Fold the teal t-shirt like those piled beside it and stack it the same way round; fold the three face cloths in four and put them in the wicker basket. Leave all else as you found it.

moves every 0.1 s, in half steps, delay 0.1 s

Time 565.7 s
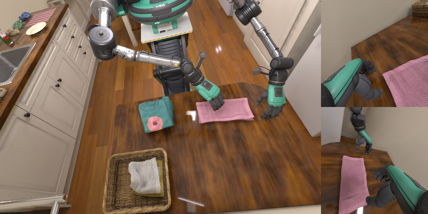C555 R530661357503600504582500442060t515509624i521584626m504584625r487585622l472587609e430581380 L588681349476597500496499600055t515488624i521418625m504418626r487418622l472415609e588620455

R522488506498476500500 L514480511494500501500
R522488506498478500500 L514480511494500499500
R522490508498478502500e522486500 L515480513494500499500
R524490508500478502500e525490501 L515480515494500499500
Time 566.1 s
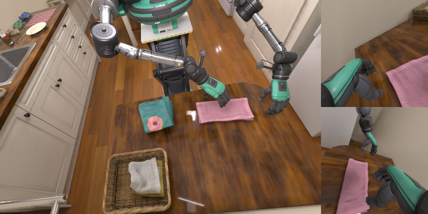C555 R535659358502600502590500456060t515509624i521584626m504584625r487585622l472587609e434578380 L591677351476597496496503600057t515489624i521418625m504417626r487417621l472415609e590618459

R523490506500478500500e521498502 L515480515494500499500
R523490506500478500500 L513478516492500502500
R524492508498478500500 L513480516494500501500
R524492508498476500500 L514480518494500499500
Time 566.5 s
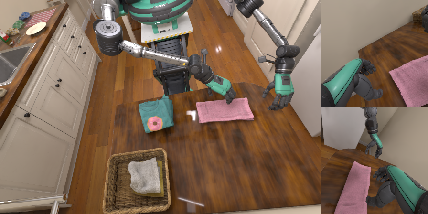C555 R540657359500600502596500472060t515509624i521584626m504584625r487585622l472587609e439577380 L594673354476597491496509600057t515489624i521418625m504417626r487417621l472415609e592616464

R524492508500476500500 L514480518494500499500
R524494508500478500500e518532511 L512482518494500501500
R524492508498478500500e519540513 L512480518494500501500
R524494508498478500500e523538516 L512480520494500499500
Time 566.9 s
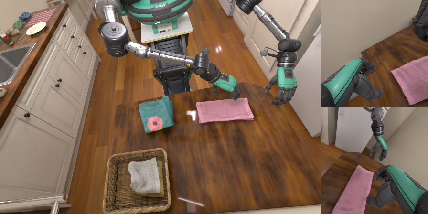C555 R545655361500600502599500488060t515509624i521584626m504584625r487585622l472587609e443582382 L597669358477596486496513599057t515489624i521418625m504417626r487417621l472415609e592615470

R523496506500480500500e526532517 L510482520494500499500
R515496503500486498500 L507488513
hold
hold
